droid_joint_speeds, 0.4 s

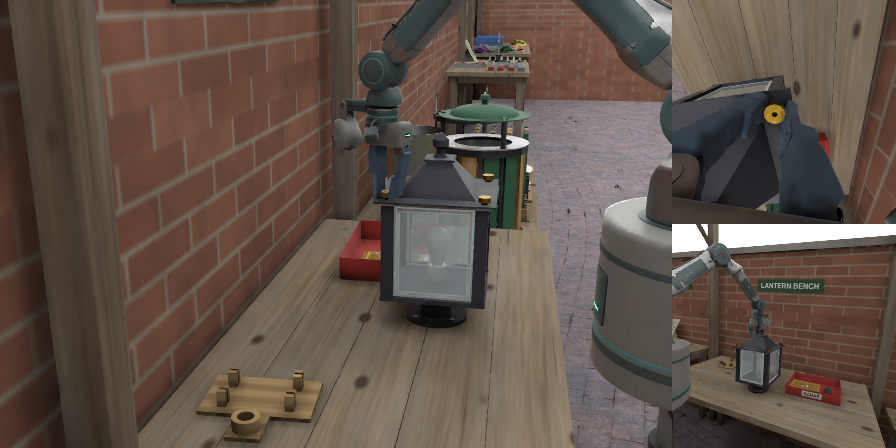R joints 14 41 94 1 44 92, 605 -145 304, 0 1 -100, 96 -29 0, 22. Torso joints 327. Base. Camera 169 1272 684, 34 -90 -29, -94 -35 -1

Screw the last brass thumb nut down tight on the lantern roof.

[0.03, -0.03, 0.06, -0.01, -0.04, 2.13, 0.79, 0.000, 0.000, 0.000, 0.000]
